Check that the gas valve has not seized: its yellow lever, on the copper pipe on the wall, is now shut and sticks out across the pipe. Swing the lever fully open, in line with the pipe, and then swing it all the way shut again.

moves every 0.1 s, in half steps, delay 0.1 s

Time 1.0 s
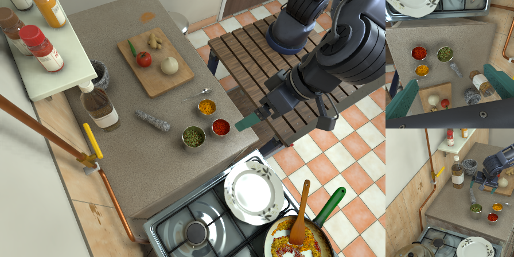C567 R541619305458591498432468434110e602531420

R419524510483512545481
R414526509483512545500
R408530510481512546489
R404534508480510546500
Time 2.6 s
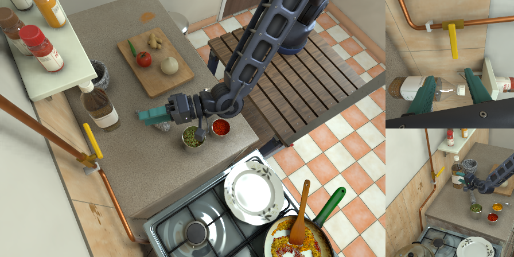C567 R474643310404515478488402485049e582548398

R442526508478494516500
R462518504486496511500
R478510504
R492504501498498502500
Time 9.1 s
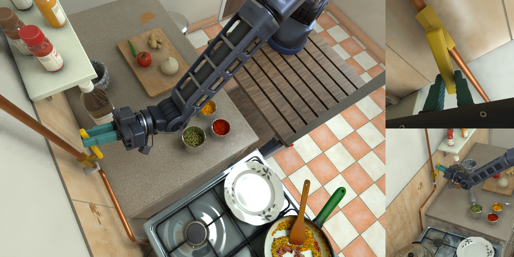C567 R445628290412476460547459421018e573566378

R487514518459500477500
R487516518459500477500
R487518518459500477500
R489520516459500475500
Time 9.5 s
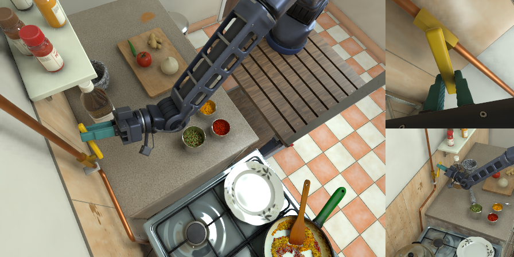C567 R443631294409480465539436434018e570566381

R488520514459500477500
R490522514459500477500
R490524512459500477500
R492524512459500475500
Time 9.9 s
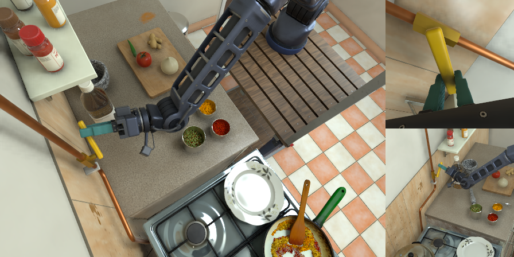C567 R442633296406484468531420448018e568566383

R492526510459500475500
R493526507459500475500e482502513
R495528505459500475500e484502513
R494528503459500475500
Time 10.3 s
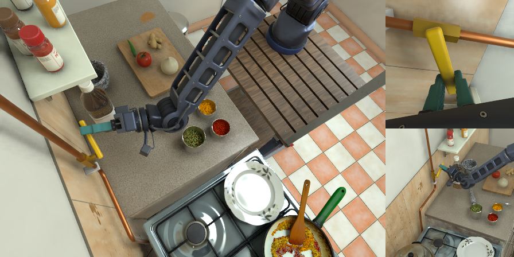C567 R440638298405491471519407468018e564566386

R496528503459500477500
R498526500464500478500
R498522498468500481500
R500516498475498486500
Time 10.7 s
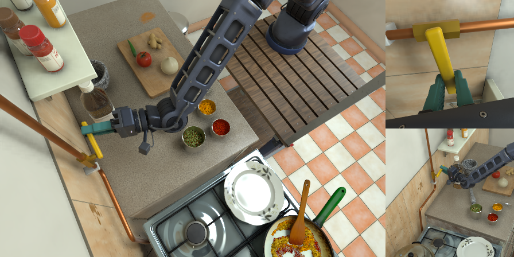C567 R440643299404498473504400493018e561567389

R500512498482498489532
hold
R499504496
R500504498495500497500
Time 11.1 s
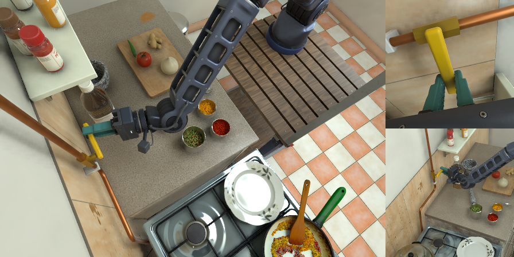C567 R440644299404500473499400501018e560567390

hold
R498500500
hold
hold
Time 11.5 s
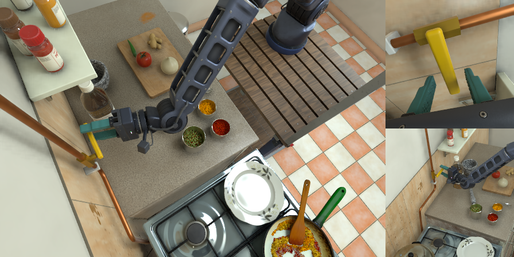C567 R439645299404501473498400503050e559567390

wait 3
R514500508500500500524
R532500519500500500540
R554498533500500500540
R575494544500500500540
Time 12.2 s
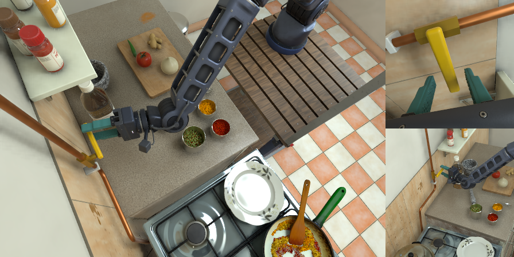C567 R442645300404501473498400503058e561564392

R593490555500500500540e552440532
R606486561500500500521e561436536
R602486560e559440535
R584486553e550450534
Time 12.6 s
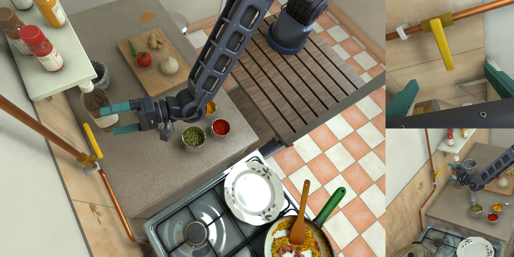C567 R458643309404501473498400503110e570554398

R564488540
R547490528
R527492516
R514496508
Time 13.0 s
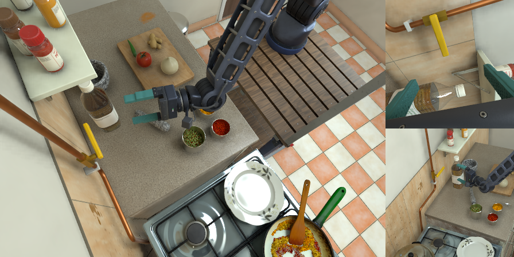C567 R469641316404501473498400503110e575549402

hold
hold
R500500500
hold
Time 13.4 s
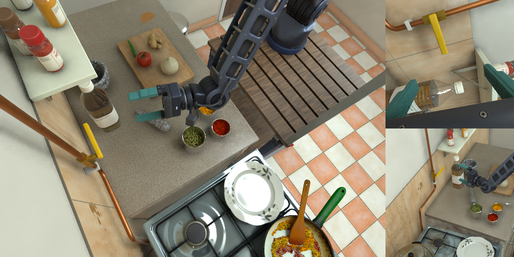C567 R470641317404501473498400503110e576548402

hold
hold
hold
hold
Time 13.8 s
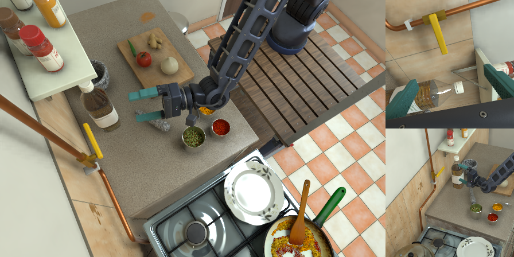C567 R470641317404501473498400503110e576548402

hold
hold
hold
hold
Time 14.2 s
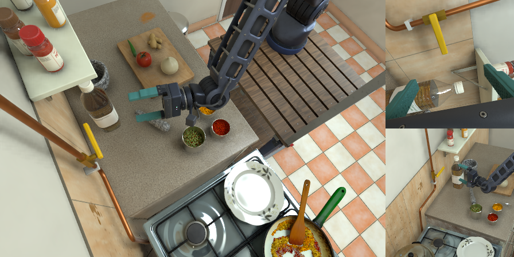C567 R470641317404501473498400503110e576548402

done
